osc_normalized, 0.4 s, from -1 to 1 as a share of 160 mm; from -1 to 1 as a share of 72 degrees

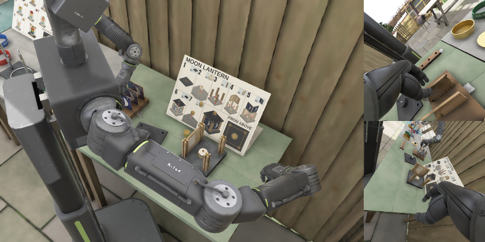R 504 -361 1054, 0 0 -100, -3 100 0, 18, tips 12 17 105, 13 61 105, 5 36 62, -8 33 55, -18 33 50. L 231 369 930, 0 0 -100, 87 49 0, 15, tips 13 -25 104, 17 -53 105, 3 -53 106, -10 -54 102, -23 -55 92. Base. Camera 18 -743 2020, 27 59 -76, 91 -41 1

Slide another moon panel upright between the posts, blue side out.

[0.000, 0.000, 0.000, 0.000, 0.000, 0.000, 0.54, 0.000, 0.000, 0.000, 0.000, 0.000, 0.000, 0.000, 0.000, 0.000, 0.000, 0.000, 0.000, 0.000, 0.000, 0.000, 0.001, -0.011, -0.145, 0.000, 0.000, 0.000, 0.63, 0.000, 0.000, 0.000, 0.000, 0.000, 0.000, 0.000, 0.000, 0.000, 0.000, 0.000, 0.000, 0.000, 0.000, 0.000, 0.000, 0.000, 0.000]
